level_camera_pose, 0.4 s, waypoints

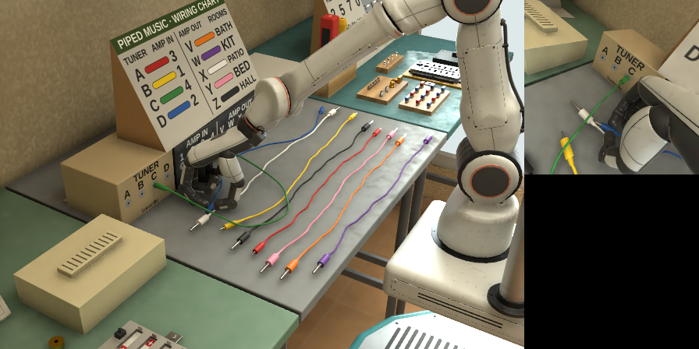R -112 801 1167, -5 98 -17, -97 -1 22, 3, tips 25 45 154, 26 77 158, 9 62 105, -14 57 94, -31 55 84. Base. Camera 800, 0 52 85, 100 0 0
R472700542495598483403499522003t500500500i500500500m500500500r500500500l500500500 B500500500

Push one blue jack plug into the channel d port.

R472701542495598483403499522000t500506499i501495498m500500496r500500496l501501497
